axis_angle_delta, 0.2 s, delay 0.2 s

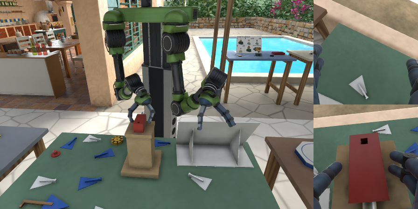R 408 194 290, 70 30 -65, 41 -91 1, 73, tips 0 -47 145, 12 45 146, -12 43 144. L 380 563 360, 54 50 -68, 72 -69 6, 126, tips 0 75 145, 12 -74 147, -12 -74 147. Base. Camera 1096 721 797, -76 -47 -44, -52 85 -2

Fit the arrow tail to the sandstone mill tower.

right position: 2.0 -4.6 5.3; rotation: -0.02 0.41 -0.91 9.3; gripper: 3.8; thumb: 0.0 1.9 -1.5; index: 0.0 -1.9 -1.5; middle: 0.0 -1.9 -1.4
left position: 0.0 0.0 0.0; rotation: 0.93 0.36 0.01 0.1
base: 0.0 0.0 0.0
